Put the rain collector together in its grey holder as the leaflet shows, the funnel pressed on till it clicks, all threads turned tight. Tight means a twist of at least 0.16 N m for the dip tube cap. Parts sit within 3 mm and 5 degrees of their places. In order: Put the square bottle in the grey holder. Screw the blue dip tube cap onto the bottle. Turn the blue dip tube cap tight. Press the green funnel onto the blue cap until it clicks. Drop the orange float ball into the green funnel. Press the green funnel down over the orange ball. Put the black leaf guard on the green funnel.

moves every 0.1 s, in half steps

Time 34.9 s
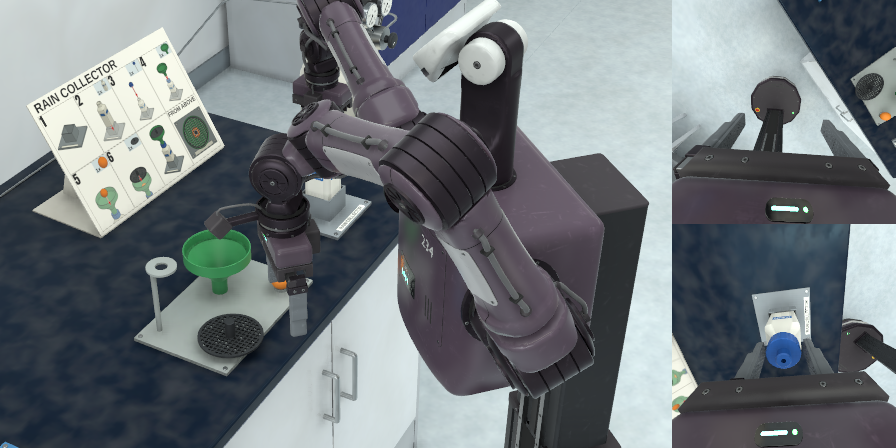C535 R493785740500600500590500457055e497681667 L482736548500600500472500596110e524643483

R502498498500446500500
R502498498500484500500
R502498498500498502500
hold
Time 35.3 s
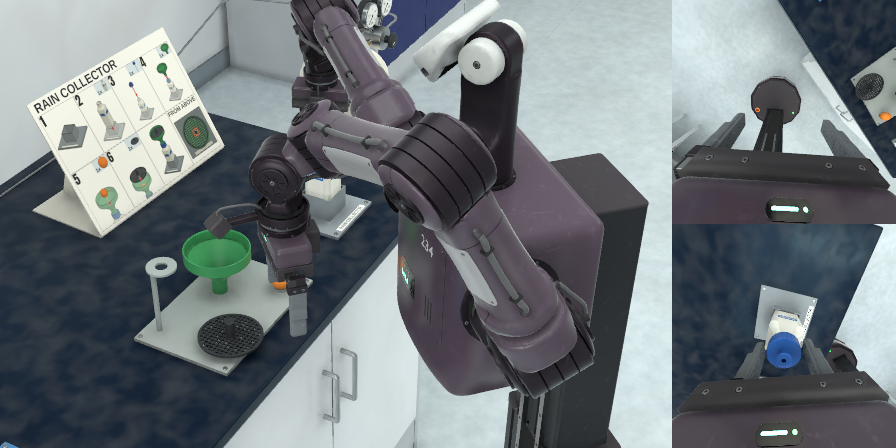C535 R493785740500600500598500481055e496682667 L482736548500600500472500596110e524643483

hold
R502498498500500500493
hold
hold
hold
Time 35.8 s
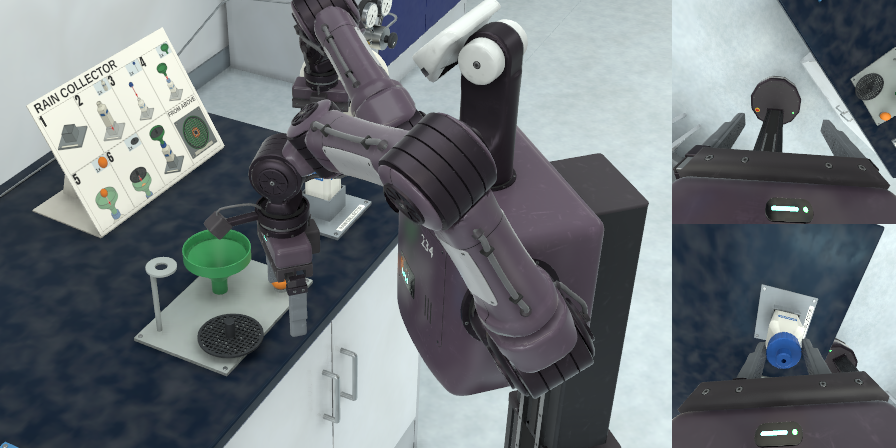C535 R493785740500600500598500481048e496682667 L482736548500600500472500596110e524643483

R502498498500502500493
R502498498500502500493
R503498496500500500500
hold
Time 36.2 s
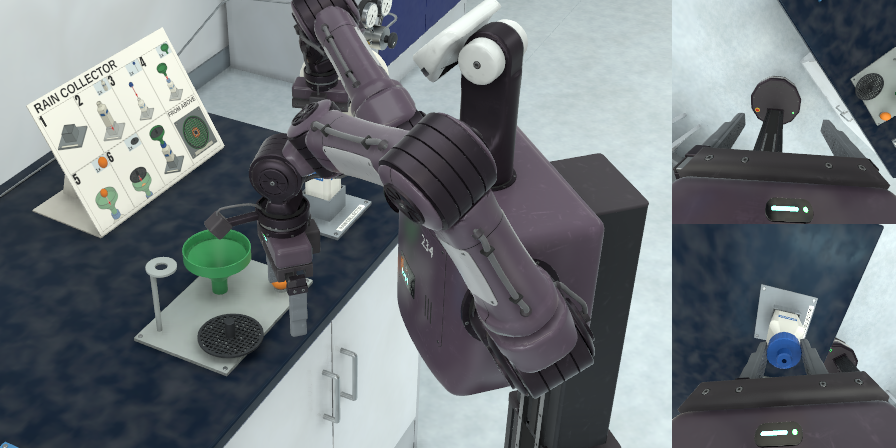C535 R493786740500600500598500481046e496682667 L482736548500600500472500596110e524643483

R502496498500510500493
R502498498500550500504
R502498498500590500500
R502498498500606500500
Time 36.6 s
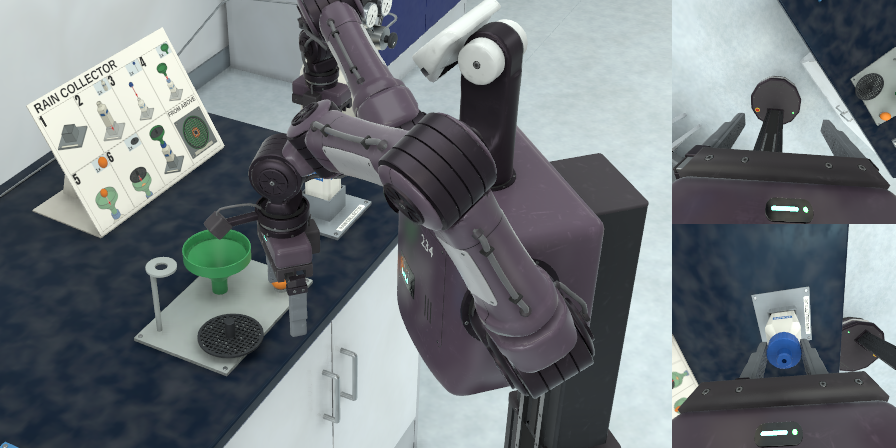C535 R493786740500600500579499438046e498681667 L482736548500600500472500596110e524643483

R502498498502608500500
R502498498502608500500
R502498498502606500500
R502498500502608502500
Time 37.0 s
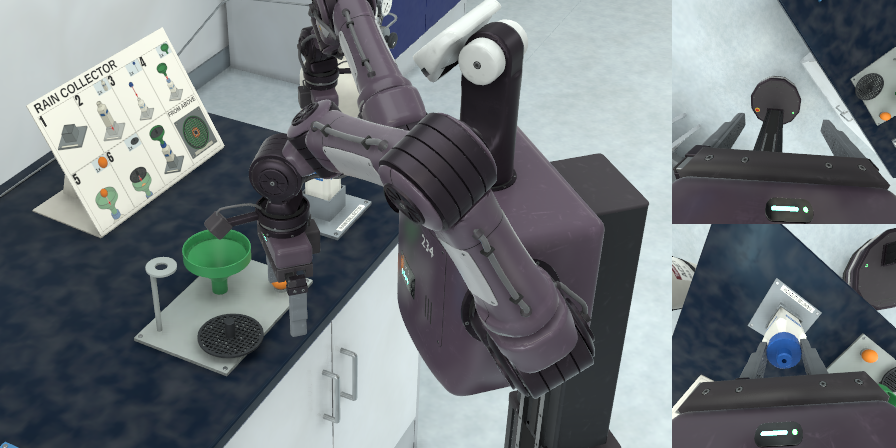C535 R493786739501600500509500400046e504677668 L482736548500600500472500596110e524643483

R502498500502608502500
R502498500502608500500
R502498500502608500500
R502498500502608500500
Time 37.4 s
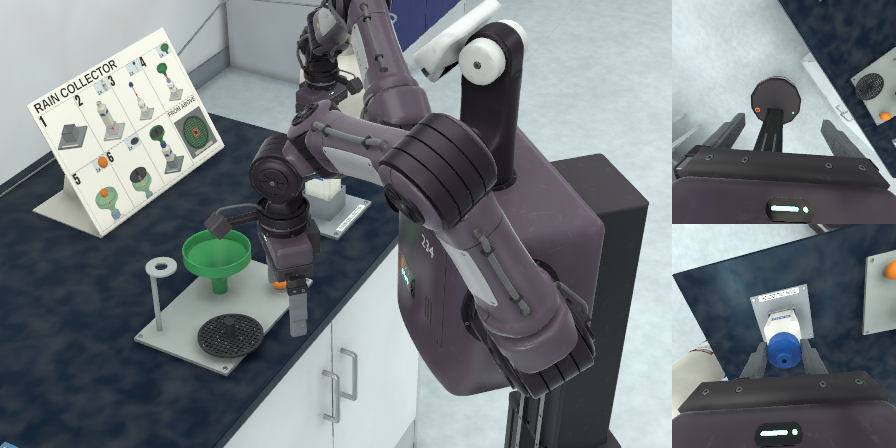C535 R492786739500600499432499426046e510676669 L482736548500600500472500596110e524643483

R502498500502608500500
R504498501502608500500
R504498499502606498500
R502498498500606498500
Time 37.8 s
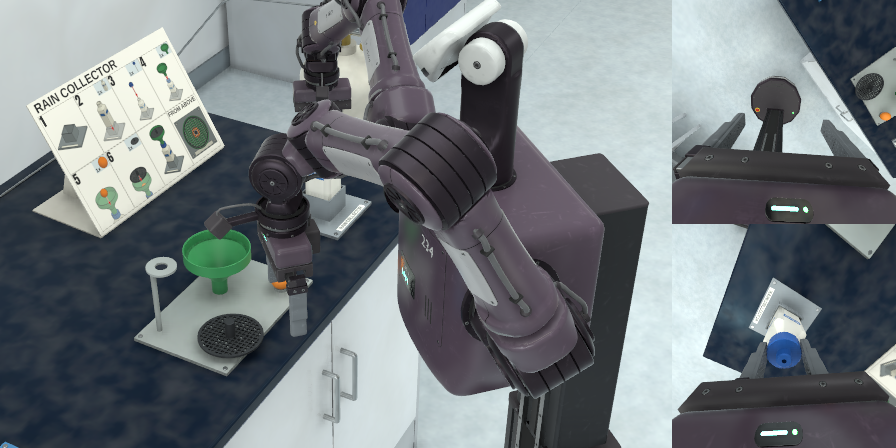C535 R492786739500600500400500499046e516677671 L482736548500600500472500596110e524643483

R502498500500608500500
R504498499502608500500
R504498499502608498500
R504498499500608498500
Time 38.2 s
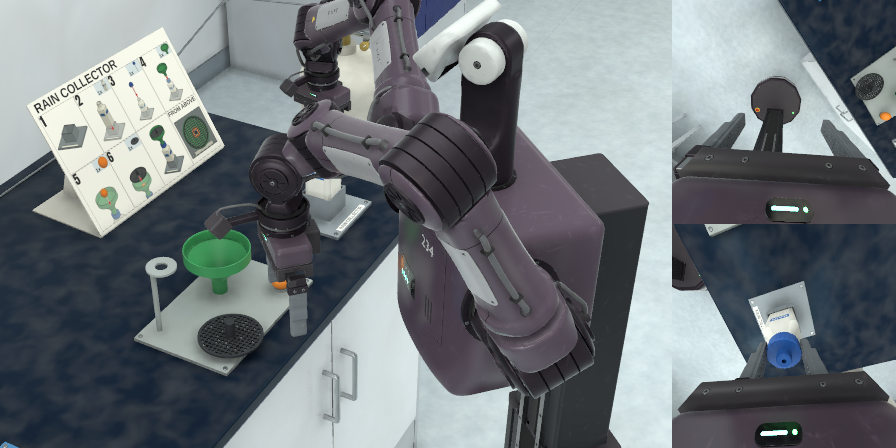C535 R493786740500600500432500573046e521680673 L482736548500600500472500596110e524643483

R502498498500608500500
R502498498500608500500
R502498498500608500500
R502498498502606500500
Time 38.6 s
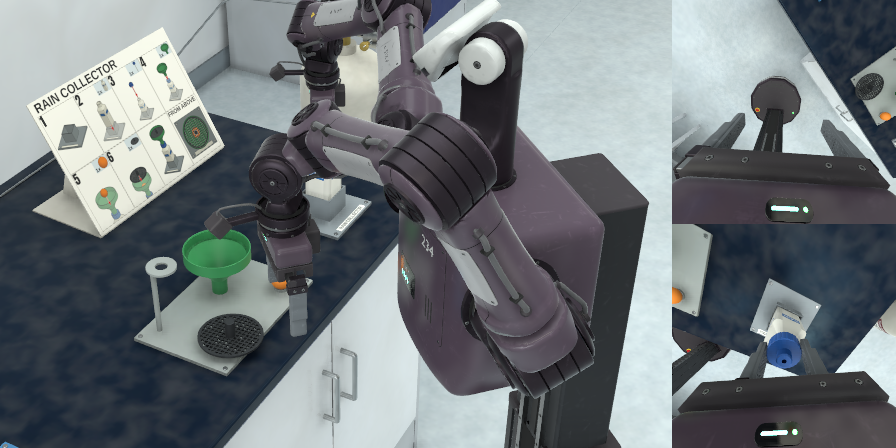C535 R493786739500600499508501600046e525686675 L482736548500600500472500596110e524643483

R502498500502606500500
R502498500502608500500
R502498500502608500500
R502498500502608500500
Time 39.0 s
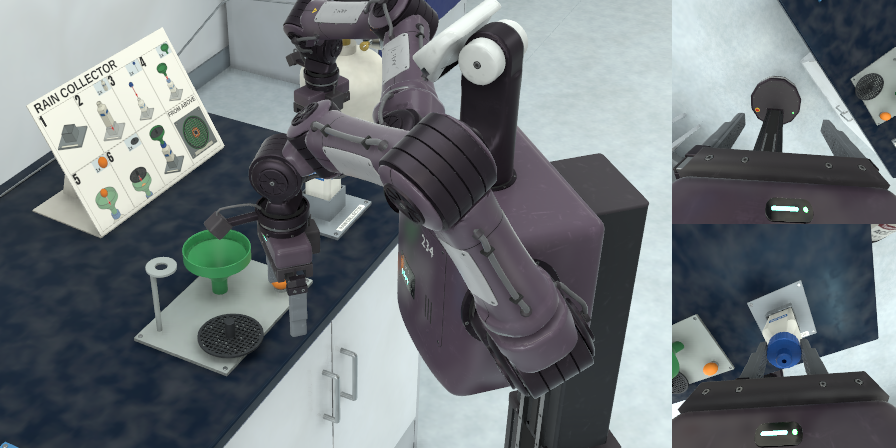C535 R492786740500600500578500562046e528691676 L482736548500600500472500596110e524643483

R502498500500608500500
R504498499500608500500
R504498499502608500500
R502498498502608500500
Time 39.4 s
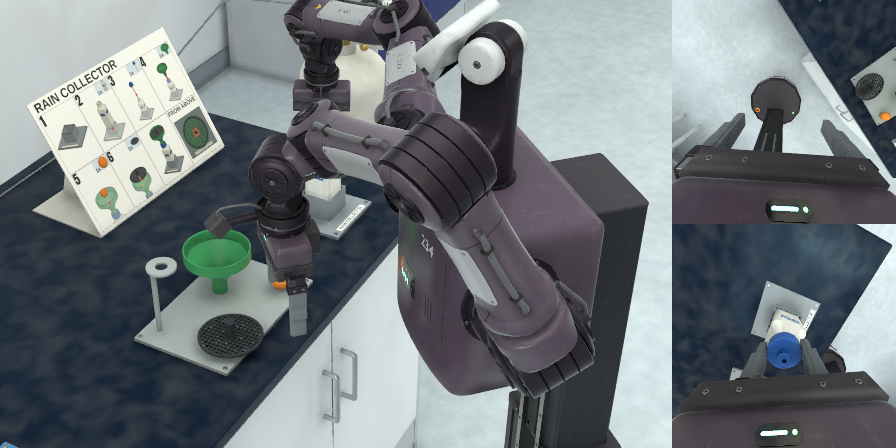C535 R492786740500600500599500485046e530697677 L482736548500600500472500596110e524643483

R502498498500598500500
R503498496500560500504
R503498496500524500500
hold
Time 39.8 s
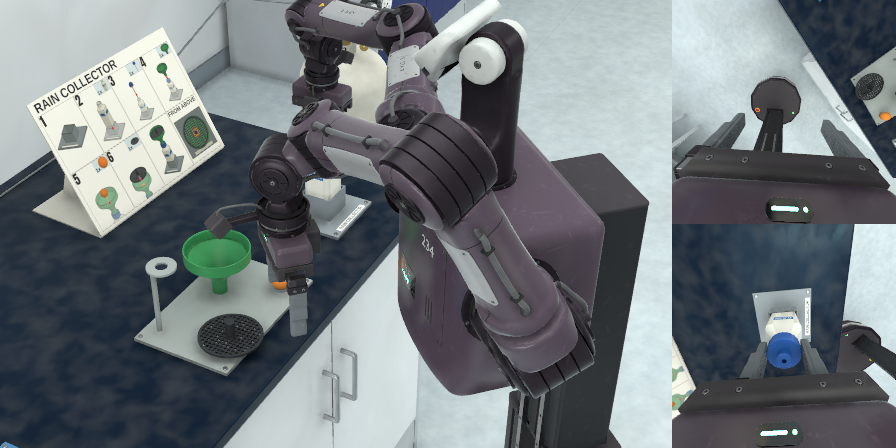C535 R493786740500600500587500451046e531700678 L482736548500600500472500596110e524643483

hold
hold
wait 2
R502498498500502500512
hold
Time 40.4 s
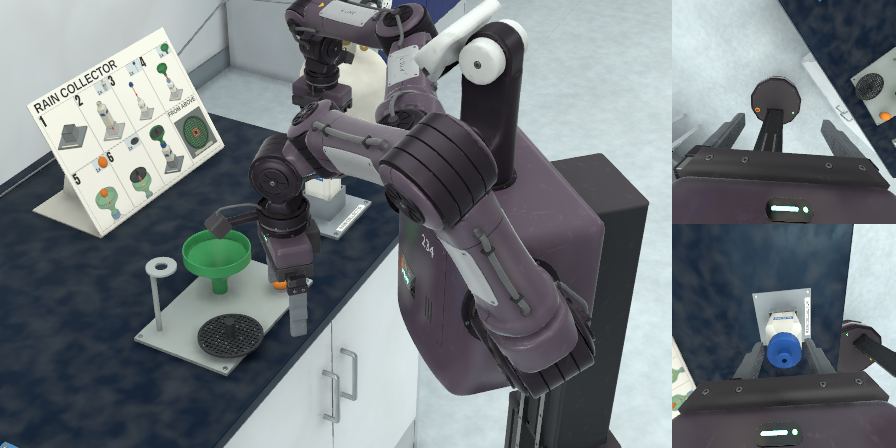C535 R493786740500600500587500451058e530700678 L482736548500600500472500596110e524643483

hold
hold
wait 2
R503468496500500500528
R501438494e497464493
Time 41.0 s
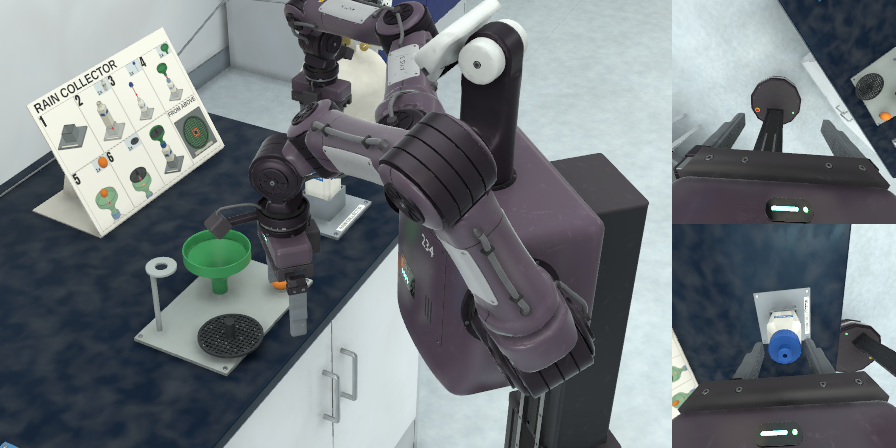C535 R492782740500600500587500450058e530699678 L482736548500600500472500596110e524643483

R496430487502494500500e500448490
R486438474500488500500e500448486
R471464453500478500500e504460488
R457490437500468500500e511476492
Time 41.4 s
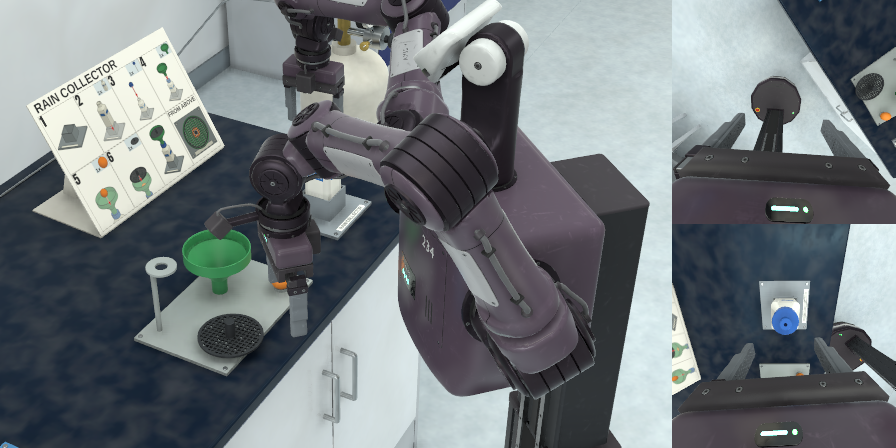C535 R487772732500600500593500462086e532688675 L482736548500600500472500596110e524644483

R450504430500464502500e511488496
R450508430500464502500e501482494
R452512430500462500500e490484497
R452516428498462500500
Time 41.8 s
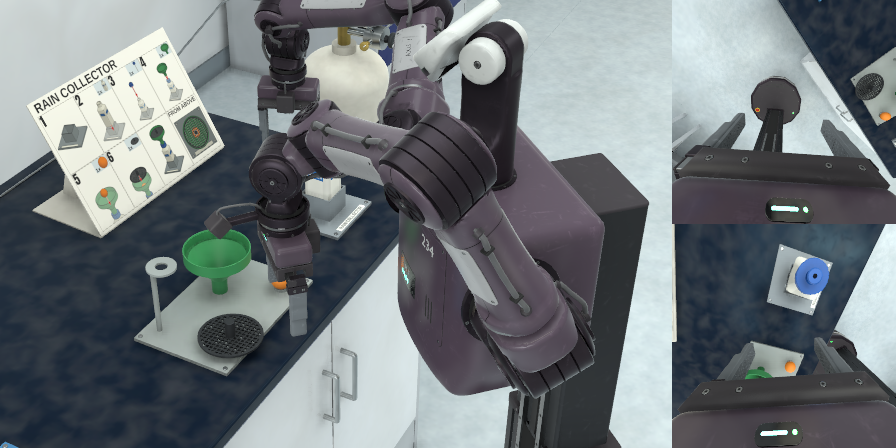C535 R476774717500600500599500490086e534684674 L482736548500600500472500596110e524643483

R452522428498464500500
R452526430500464502500
R454528432500462502500
R452528432500462500500
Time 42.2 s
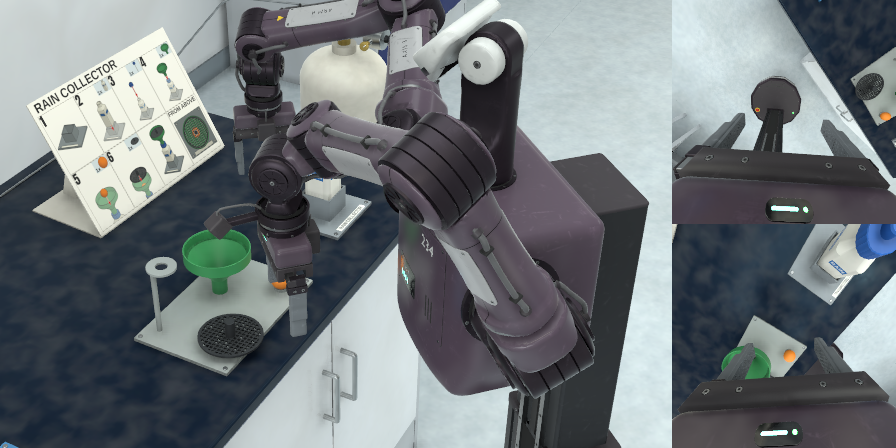C535 R465780702500600500598500518086e531685674 L482736548500600500472500596110e524643483

R452528432500464500500
R452528430500464500500
R454528430500464500500
R454528432500464500500
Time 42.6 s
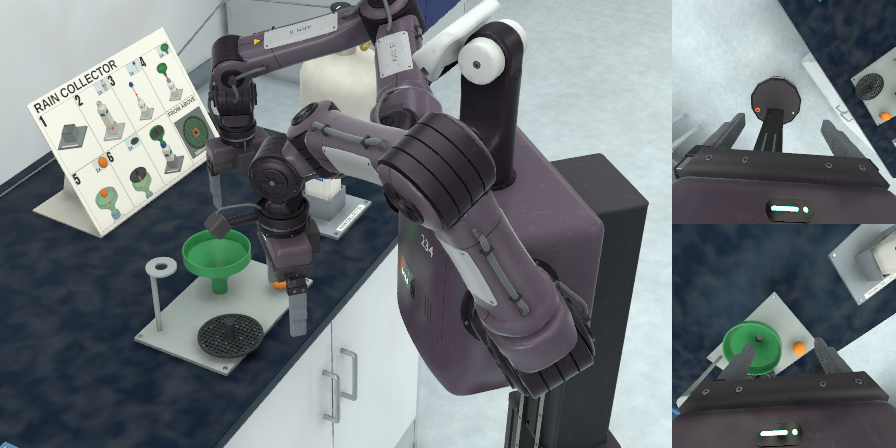C535 R454787687501600500590499545086e523689676 L482736548500600500472500596110e524643483

R454528432500464502500
R457528435500464502500
R464522446500470500500
R474516460500478500500
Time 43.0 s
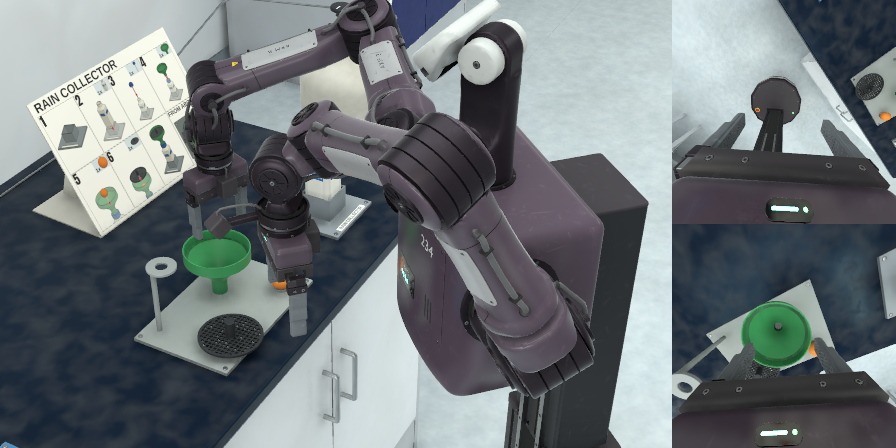C535 R445793674500600500576500565086e514696677 L482736548500600500472500596110e524643483

R487508478
hold
R502496498500500500500
hold
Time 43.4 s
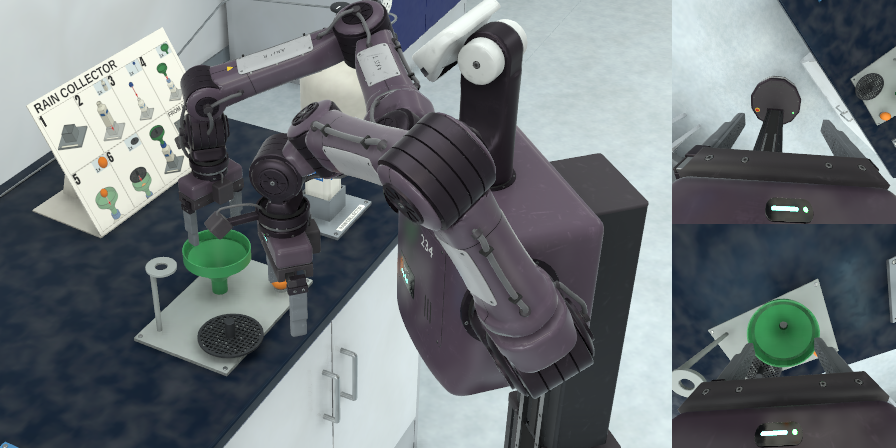C535 R443793672500600500574500567086e512698677 L482736548500600500472500596110e524643483

R502498498
R502502498
R502518498
R503536496
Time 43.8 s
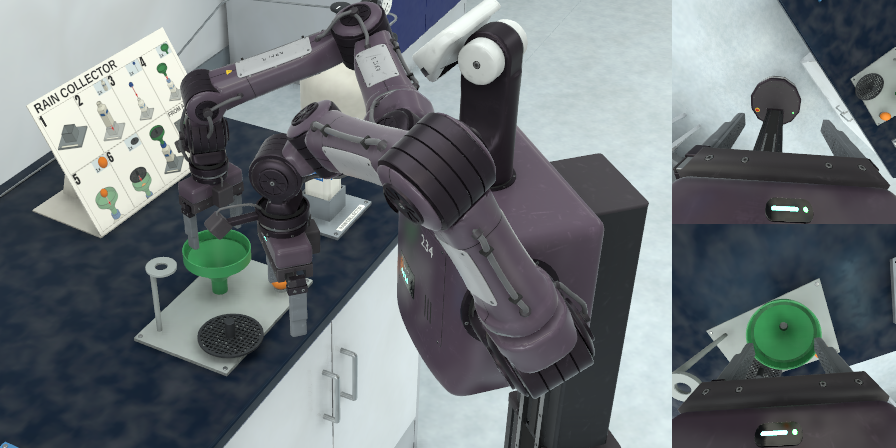C535 R443797672501600500574500567086e512698677 L482736548500600500472500596110e524643483

R502540498
R502536498
R504530499
R502522498
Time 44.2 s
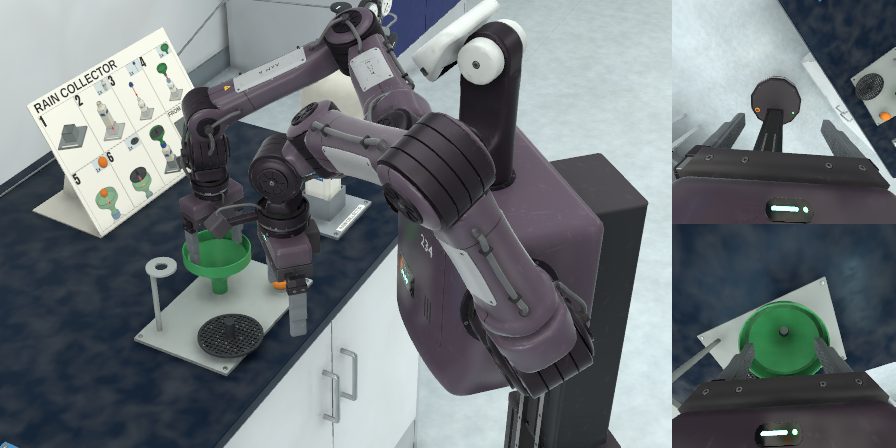C535 R443804672501600500574500567086e509701676 L482736548500600500472500596110e524643483

R502512498
hold
hold
hold
R504498499500500502517
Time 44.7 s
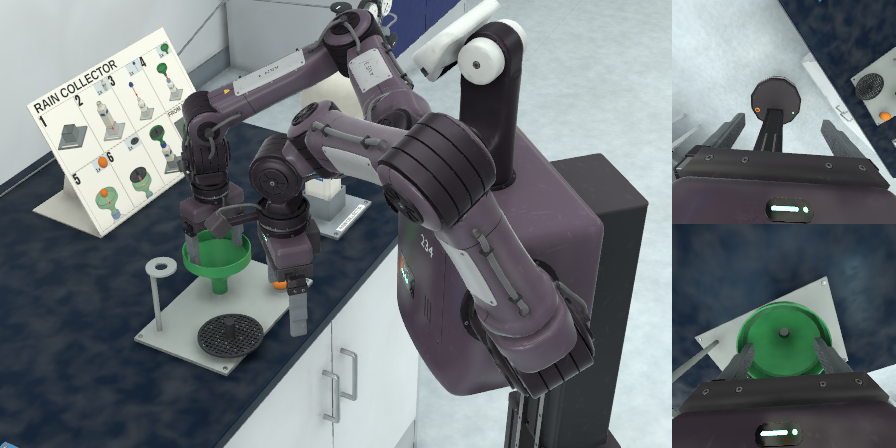C535 R443806672500600500574500567086e509701676 L482736548500600500472500596110e524643483

hold
hold
hold
hold
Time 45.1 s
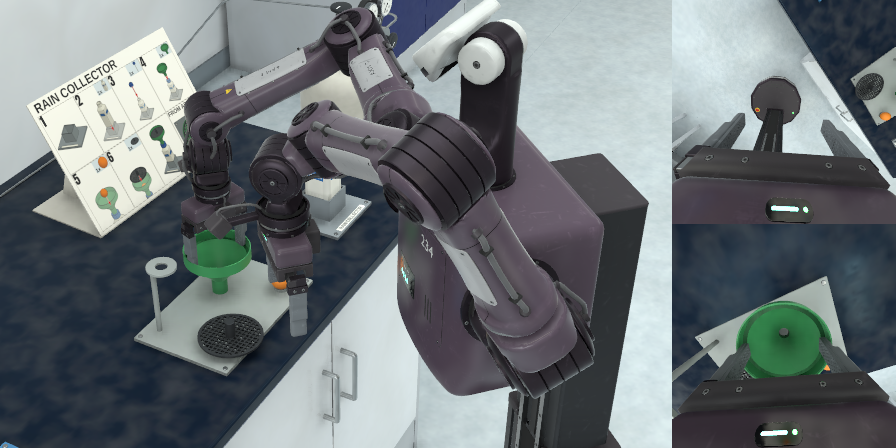C535 R443806672500600500574500567099e509701676 L482736548500600500472500596110e524643483

hold
R502480498
R502452498
R509426509
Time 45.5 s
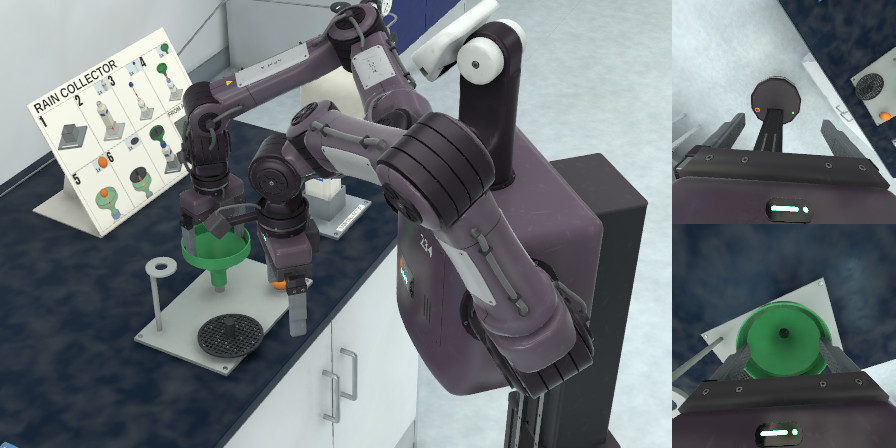C535 R443799672500600500574500567099e511699676 L482736548500600500472500596110e524643483

R524416526
R539420547
R551432562
R556442573e548466493
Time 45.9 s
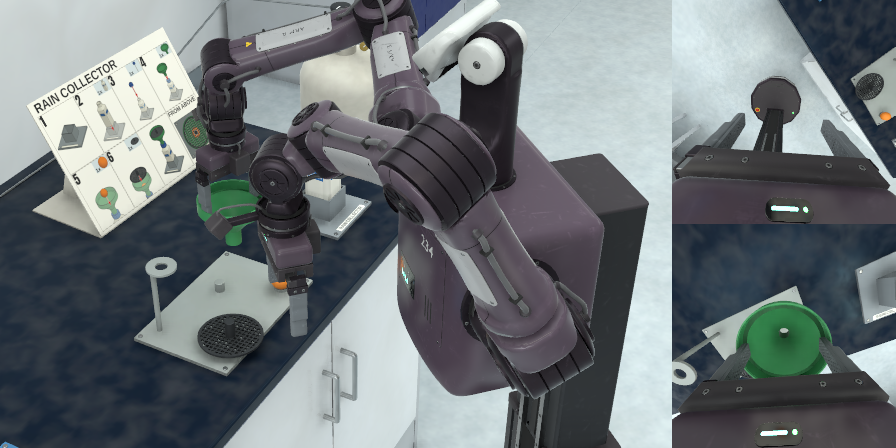C535 R452783684499600500574500567099e521689676 L482736548500600500472500596110e524643483

R557446576e538460488
R557444574e529452482
R557442574e525456482
R558442572
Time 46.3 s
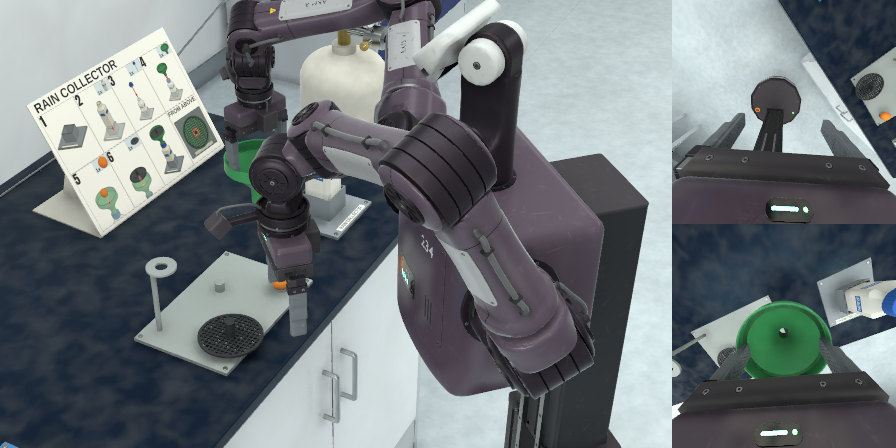C535 R464771701499600500574501567099e529680672 L482736548500600500472500596110e524644483

R560444572e509462481
R559446574e497458479
R557444574
R557446576
